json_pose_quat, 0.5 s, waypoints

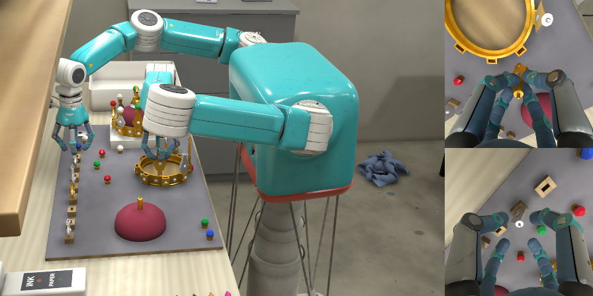R 577 -113 85, -1 0 -100, -100 2 1, 38, tips 0 -26 123, 26 0 123, 0 26 123, -26 0 123. L 354 20 115, 0 1 -100, -100 -3 0, 18, tips 0 15 123, 7 0 123, 0 -16 123, -6 0 123. Base. Camera 485 1356 819, -19 -87 -45, -98 19 5
{"right": {"position": [0.577, -0.113, 0.085], "rotation": [0.003, 0.701, -0.713, -0.004], "gripper": 0.038, "thumb": [0.000, -0.026, 0.123], "index": [0.026, 0.000, 0.123], "middle": [0.000, 0.026, 0.123], "ring": [-0.026, 0.000, 0.123]}, "left": {"position": [0.354, 0.020, 0.115], "rotation": [0.003, -0.719, 0.695, 0.003], "gripper": 0.018, "thumb": [0.000, 0.015, 0.123], "index": [0.007, 0.000, 0.123], "middle": [0.000, -0.016, 0.123], "ring": [-0.006, 0.000, 0.123]}, "base": [0.000, 0.000, 0.000]}

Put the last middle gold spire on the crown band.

{"right": {"rotation": [0.004, 0.703, -0.711, -0.009], "thumb": [0.000, -0.025, 0.123], "index": [0.027, 0.000, 0.123], "ring": [-0.027, 0.000, 0.123]}, "left": {"position": [0.337, 0.008, 0.108], "rotation": [0.000, -0.700, 0.714, 0.001], "gripper": 0.003, "thumb": [0.000, 0.007, 0.119], "index": [-0.004, 0.000, 0.116], "middle": [0.000, -0.005, 0.118], "ring": [0.006, 0.000, 0.116]}}
